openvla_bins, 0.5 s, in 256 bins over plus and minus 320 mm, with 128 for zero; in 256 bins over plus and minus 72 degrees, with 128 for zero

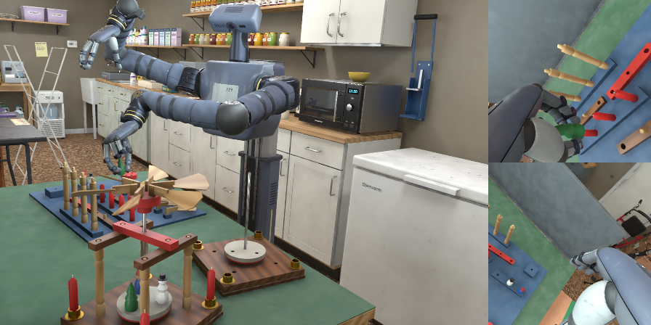R -463 -319 1392, -5 97 24, -66 15 -74, 96, tips 15 -12 123, 21 106 124, 4 106 125, -13 107 122, -28 104 102. L -354 18 1211, 20 98 -5, 73 -12 67, 14, tips 14 -31 124, 25 -61 126, 6 -58 124, -10 -41 57, -22 -41 52. Base. Camera 466, 5 -97 -24

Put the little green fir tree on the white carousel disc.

128 128 128 128 128 128 255 128 128 128 128 128 128 128 128 128 128 128 128 128 128 128 169 136 87 129 108 123 1 128 129 128 128 128 128 128 128 128 128 127 127 128 128 128 128 128 128
